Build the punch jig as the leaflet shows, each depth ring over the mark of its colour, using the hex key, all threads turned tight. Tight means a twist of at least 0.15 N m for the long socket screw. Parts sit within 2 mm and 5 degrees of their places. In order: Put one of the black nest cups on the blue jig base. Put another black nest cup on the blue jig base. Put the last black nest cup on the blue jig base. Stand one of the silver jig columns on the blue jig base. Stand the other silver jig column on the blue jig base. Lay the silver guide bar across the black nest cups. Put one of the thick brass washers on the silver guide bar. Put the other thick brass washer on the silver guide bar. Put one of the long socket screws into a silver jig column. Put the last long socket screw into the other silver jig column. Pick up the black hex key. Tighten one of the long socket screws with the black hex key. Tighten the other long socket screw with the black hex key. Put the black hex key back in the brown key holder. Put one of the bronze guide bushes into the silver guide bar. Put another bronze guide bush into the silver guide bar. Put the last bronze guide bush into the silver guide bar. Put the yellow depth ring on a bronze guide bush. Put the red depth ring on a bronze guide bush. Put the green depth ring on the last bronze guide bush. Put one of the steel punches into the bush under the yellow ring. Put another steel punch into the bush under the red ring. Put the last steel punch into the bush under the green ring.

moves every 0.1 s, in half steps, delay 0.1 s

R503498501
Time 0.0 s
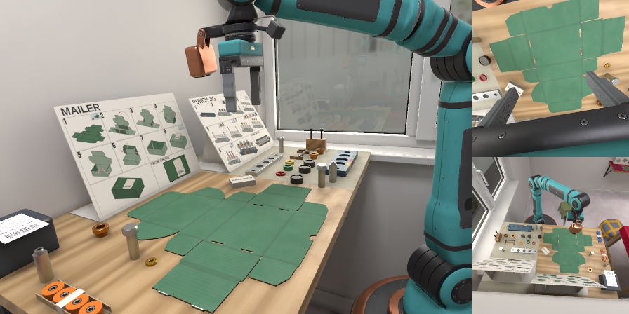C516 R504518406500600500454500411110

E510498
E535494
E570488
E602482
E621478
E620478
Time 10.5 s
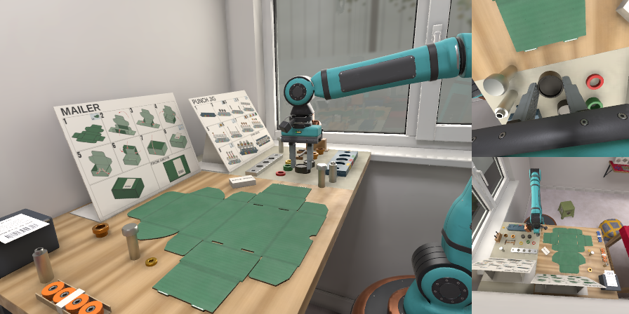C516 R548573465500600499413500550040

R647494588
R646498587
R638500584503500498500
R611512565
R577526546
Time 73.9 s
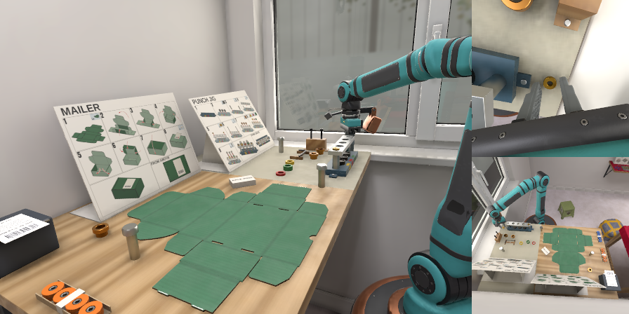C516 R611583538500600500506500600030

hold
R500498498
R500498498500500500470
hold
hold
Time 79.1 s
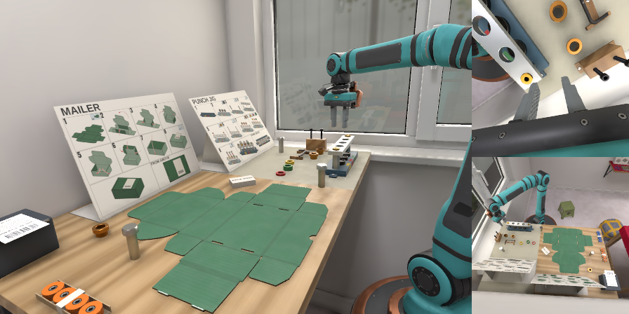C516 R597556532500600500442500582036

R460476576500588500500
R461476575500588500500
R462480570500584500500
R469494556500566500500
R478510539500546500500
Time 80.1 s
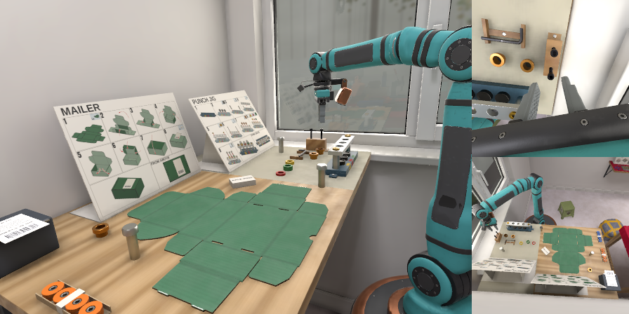C516 R586553552500600499516501599036

R500498498500500500500
R500500498
R502510498
R502522500
R502534500
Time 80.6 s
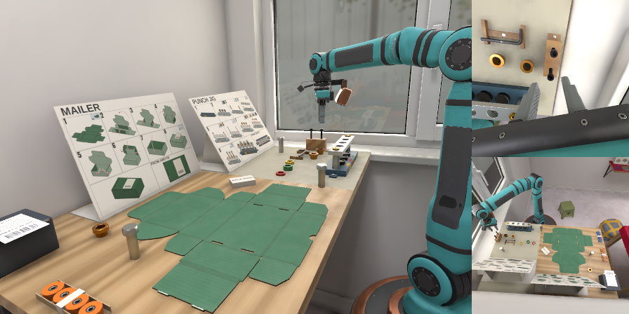C516 R586554552500600500517500599036

R502542500
R502542498
R502536498
R501524496
hold
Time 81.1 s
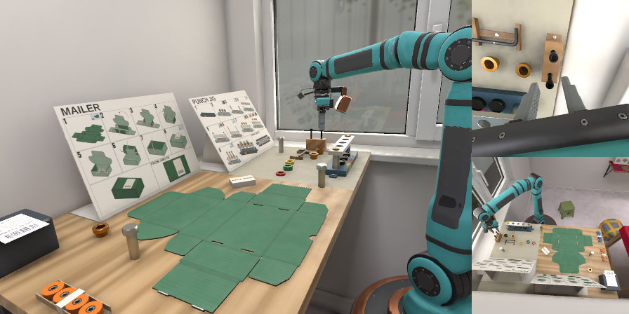C516 R587561552500600499517501599036

hold
hold
R502498498500500500464
hold
hold
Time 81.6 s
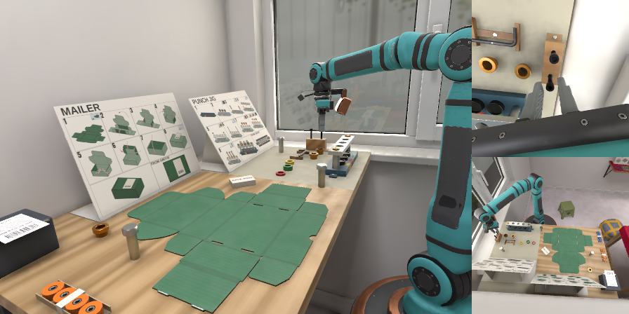C516 R587563552500600500517501599014

hold
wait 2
R500478498
R500456498
R500422498
R501398494500498500500
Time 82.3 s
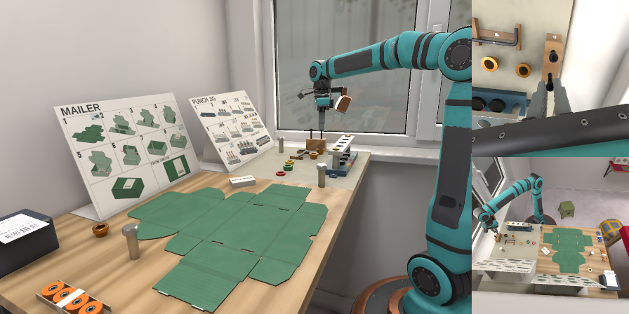C516 R587561552500600499517501599012

R498384478500484500500
R497384456500468500500
R493410426500444500500
R489440403500428500500
R487468388500414500500
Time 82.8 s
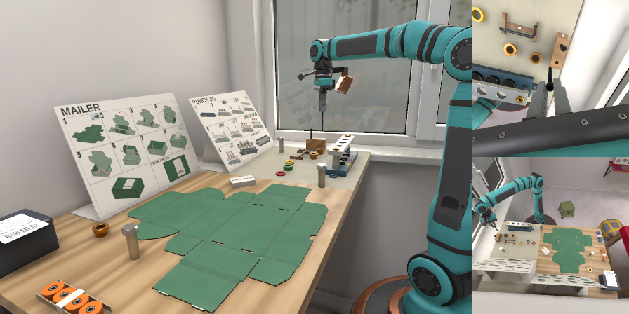C516 R586541546500600500499500600012

R487482385500410500500
R486490382500408500500
R488490381500408500500
R487492381500408500500
R487490381499406502500
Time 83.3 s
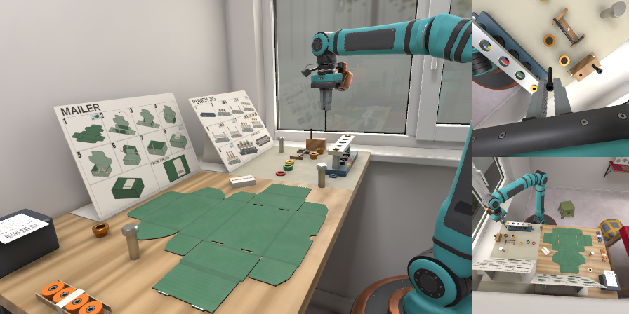C516 R583538525501600500444500583012

R487492382499406502500
R486492383499406501500
R488492382498408501500
R487492382500408500500
R487492383500408500500
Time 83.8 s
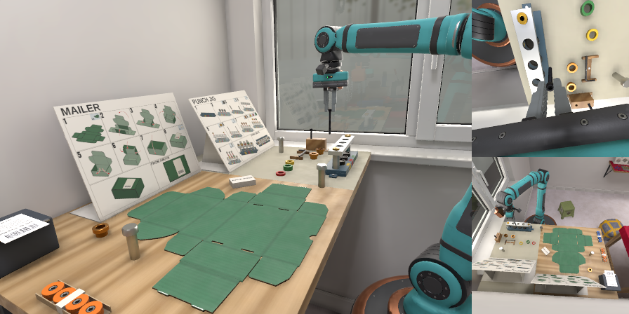C516 R580537503501600500406500535012

R486492383500408500500
R487492384498410500500
R489494390498414500500
R491506413498432500500
R496520440498454502500
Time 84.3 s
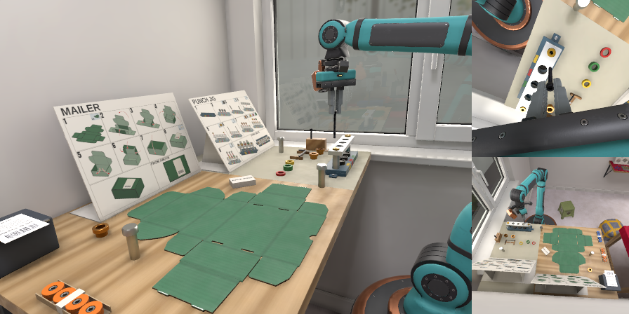C516 R578536483501600501402501482012

R498522468498474501500
hold
hold
hold
hold
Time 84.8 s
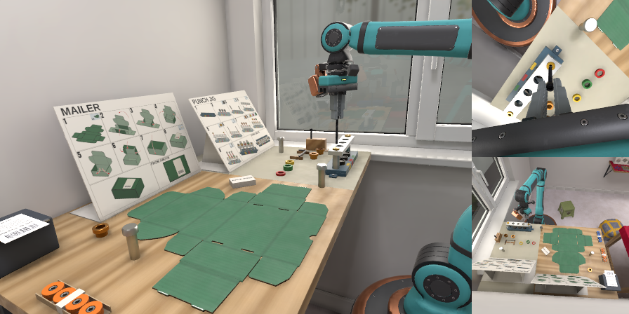C516 R577539476500600500408500462012

R500504500
R500508500
R500514500
R500516500
R501520498
R501522498502500501500
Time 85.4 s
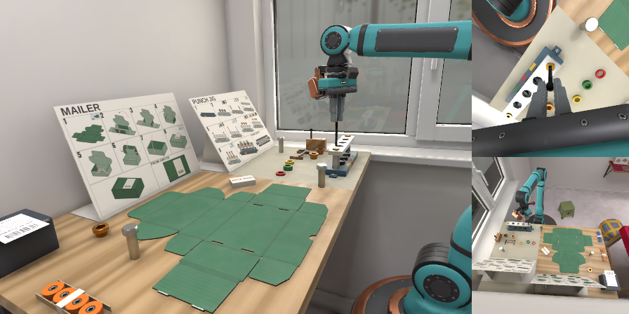C516 R577541476500600500408500462012

R501524498
R503524499
R503526499
R503530499
R502536501
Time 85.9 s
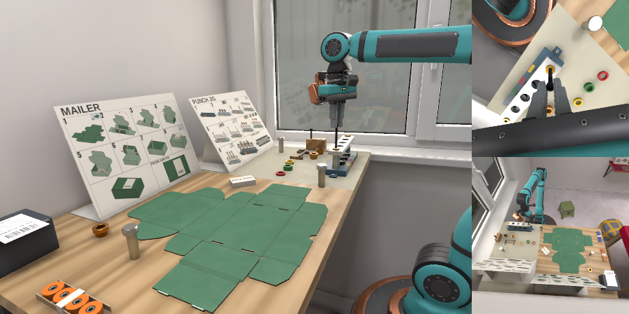C516 R577546475500600501408500462012

R500542500
R502548501
R501552498
R503550499
R503548499
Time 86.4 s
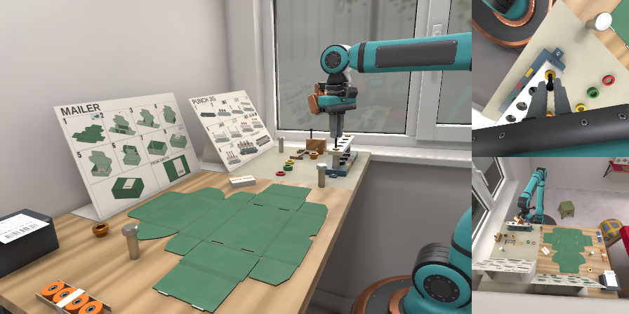C516 R577555476500600501408500462012

R502538501
R500530500
R500518500
hold
hold
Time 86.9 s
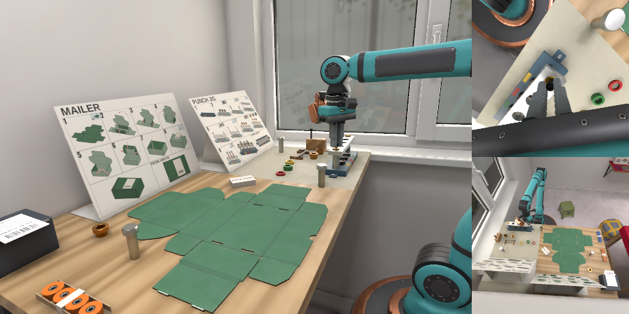C516 R577561476501600501408501462012

hold
R501500498499538502500
R501500498499578502500
R501500498499612502500
R501500498500626500500
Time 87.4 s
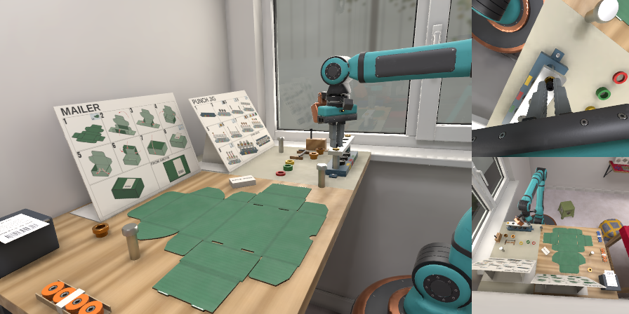C516 R577562476500600501403500475012

R500500498500632500500
R500500498500628500500
R500500498500596500500
hold
hold
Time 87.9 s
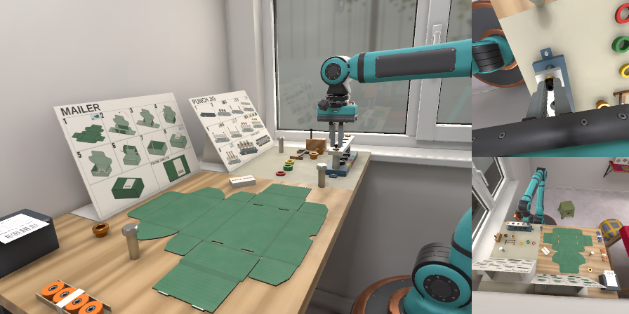C516 R577562476500600501415500552012

hold
hold
hold
R499500498500500500515
hold
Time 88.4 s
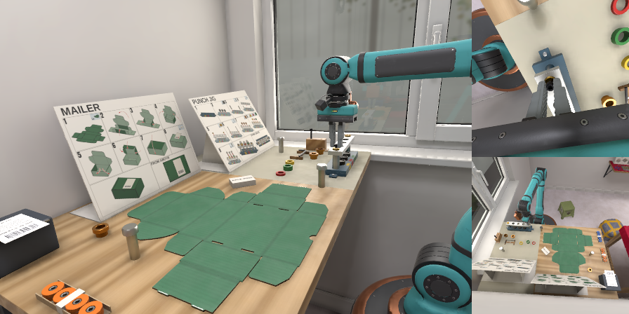C516 R577562476500600501421500561012

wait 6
R503498500
hold
hold
hold
R501480502
R500462507500502500500
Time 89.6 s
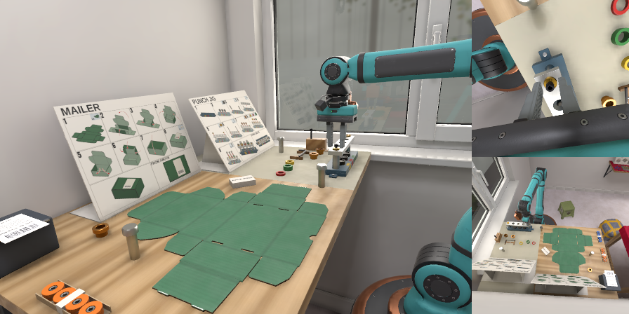C516 R577562476500600501421500561027

R500446530500512500500
R501442560500524500500
R501454601500540500500
R502470632500550500508
R502484654500558500500
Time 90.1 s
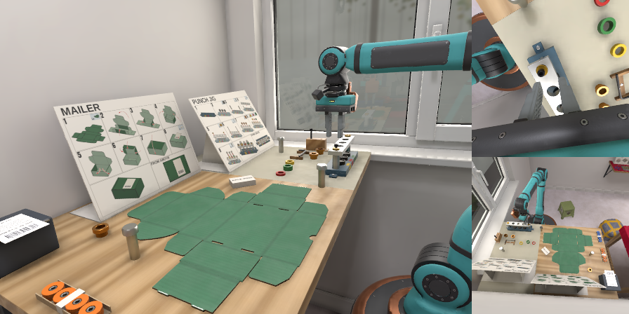C516 R577554482500600500427500568027

R503492661500562500500
R502494666500562500500
R503494666500562500500
R502494667500564500500
R502494666501564498500
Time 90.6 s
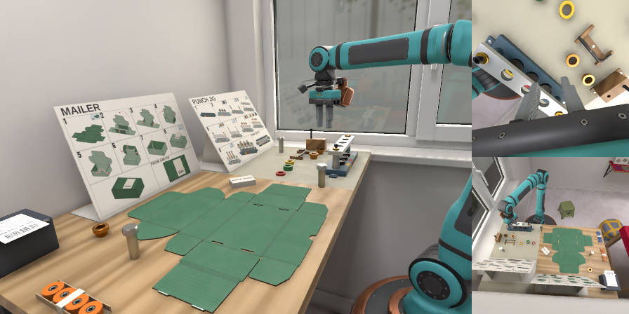C516 R577551509500600499454501589035

R503494665503564499500
R503494665502562499500
R504496655502560500500
R502498641502554500500
R502510606502540500500
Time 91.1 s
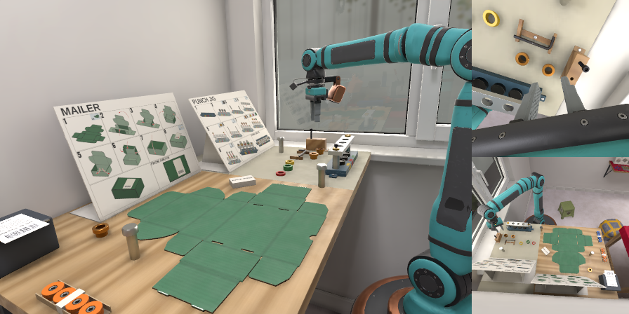C516 R577550540500600499494501600035

R501520568502526500500
R502520534502514500500
hold
hold
hold
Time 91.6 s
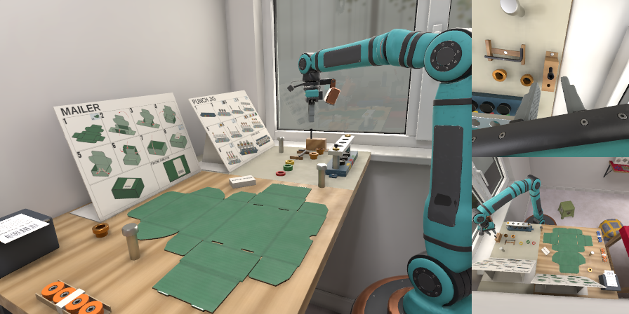C516 R577553557500600500516500599035

R500500498500500500500
hold
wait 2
R501496496
R501496494
hold
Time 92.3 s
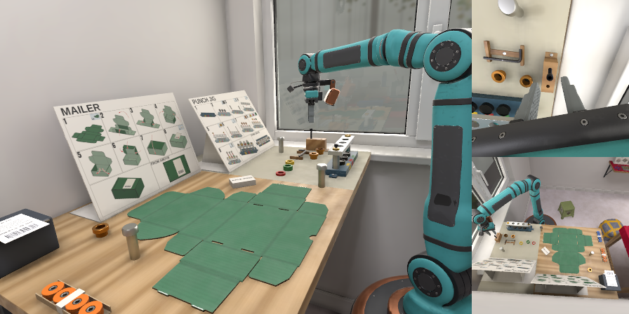C516 R577554558500600500517500599035

hold
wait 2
R502510498
R502522498
R502536498
R502542498
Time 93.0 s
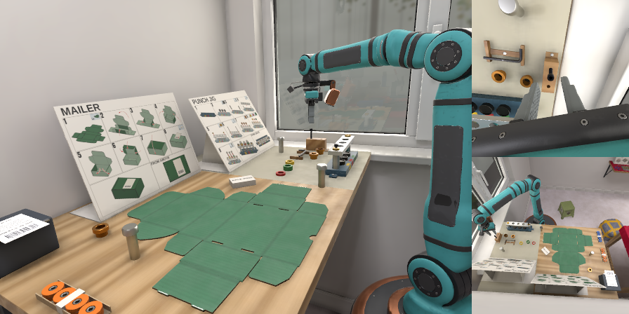C516 R577555557500600500517500599035

R502542498
R502534498
R502524498
hold
hold
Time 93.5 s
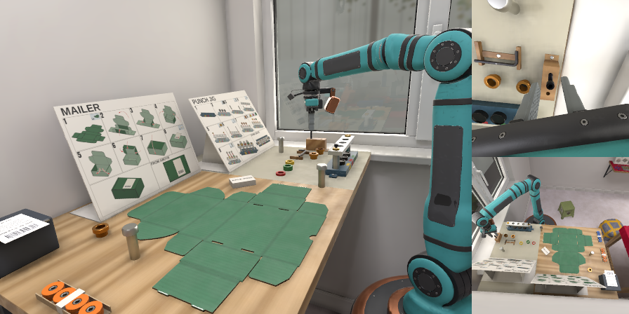C516 R577562557500600499517501599035

hold
R502498498500500500465
hold
hold
hold
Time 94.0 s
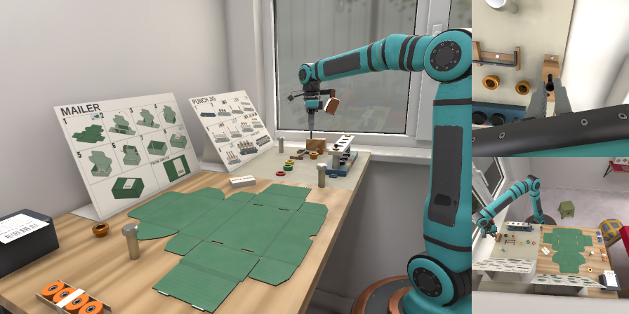C516 R577563557500600499517501599012

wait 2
R500478498
R500458498
R500424498
R503400493500498500500
R511384480500488500500
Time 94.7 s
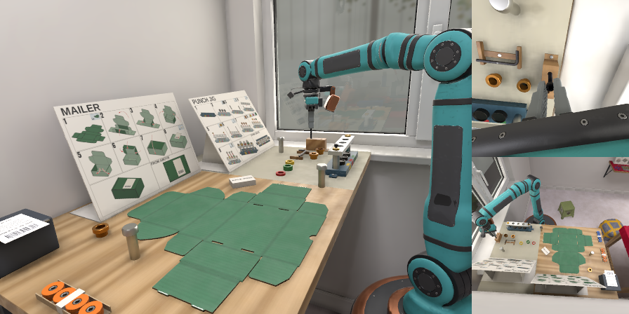C516 R577559558500600499517501599012

R522384464500474500500
R537406437500452500500
R552436415500432500500
R559464398500418500500
R565480392500412500500
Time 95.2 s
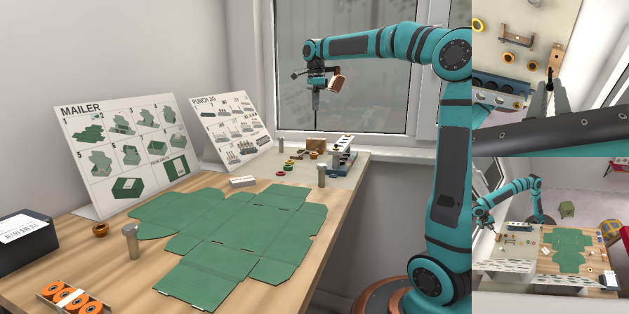C516 R580541552500600500502500600012

R566486388500410500500
R568490390500410500500
R567490389500410500500
R566490393500410500500
R558490409500412500500
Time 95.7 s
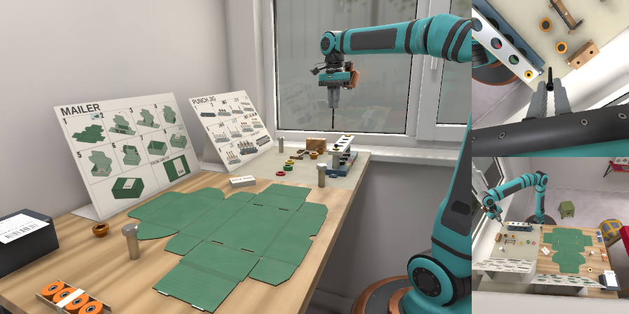C516 R593537530500600500443500582012

R548490431500414500500
R533490465499414499500
R521492495499414498500
R513506511500428500500
R508518514500448500500
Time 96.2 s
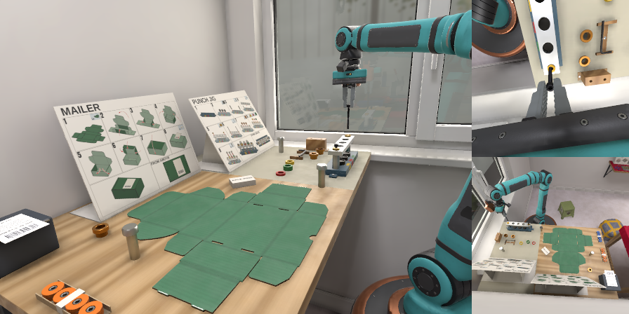C516 R602536519500600500407500538012

R505520509500470500500
hold
hold
hold
hold
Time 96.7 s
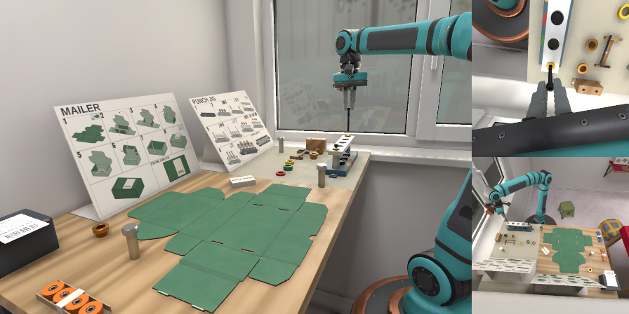C516 R603539521501600500401501515012

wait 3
R502498500
hold
hold
R504502497
R504508497502500502500
R504514497
R502516500
R502518500
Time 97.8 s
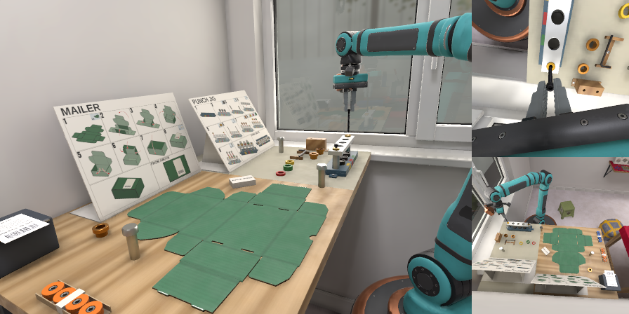C516 R603540521500600500401500515012

R502522500
R502524498
R502526498
R502526498
R502528498
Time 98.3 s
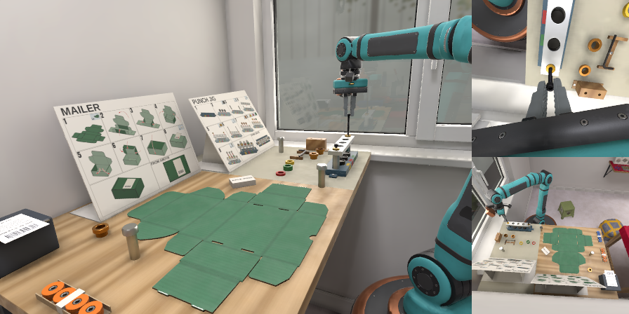C516 R603545521500600501401500515012

R502536498
R502542498
R502548500
R502552500
R502550500
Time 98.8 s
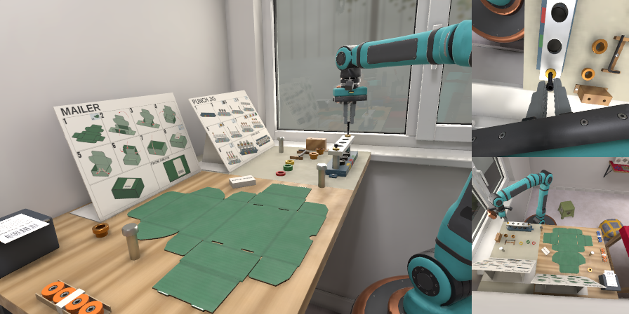C516 R603553521500600500401500515012

R502548498
R502540498
R502530498
hold
hold
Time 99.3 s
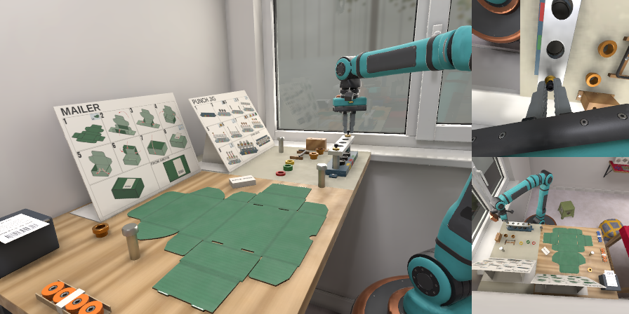C516 R603561521500600501401500515012

R502502500
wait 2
R502500500500538500500
R502500500500578500500
R502500500500612500500
R502500499500626500500
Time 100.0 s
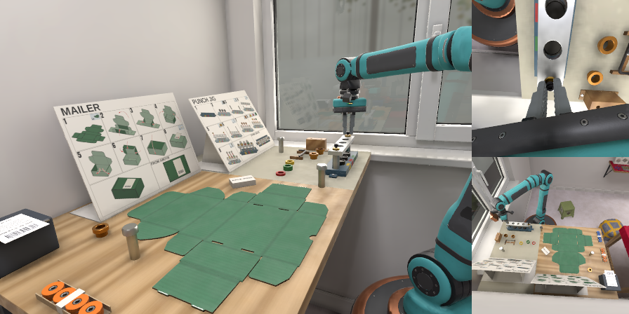C516 R603561521500600500404500528012

R502500499502632499500
R502500499502626499500
R503500500500594500500
R502500501500556500500
hold
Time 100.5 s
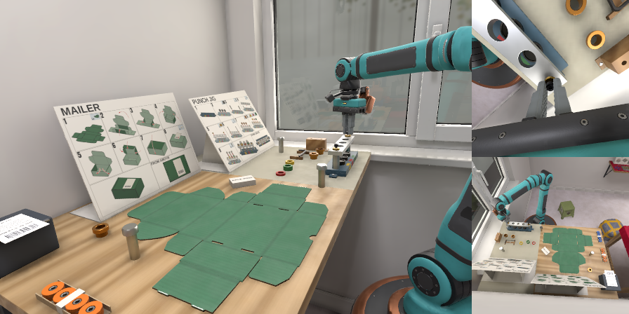C516 R603561521501600501454500589012

R502500501
hold
hold
R502500501502500501515
hold
